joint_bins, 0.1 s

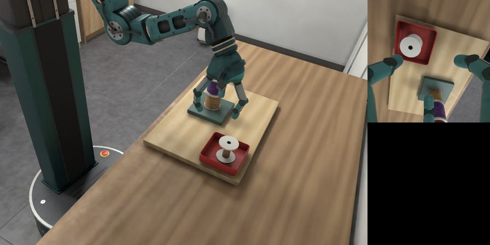R joints -8 26 94 -10 -81 -166, 571 50 1001, 0 0 -100, -99 14 0, 90, tips 0 -54 153, 46 27 153, -46 27 152. Torso joints 791. Base. Camera 845 -594 1520, -38 65 -65, 82 57 9

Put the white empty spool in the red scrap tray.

done
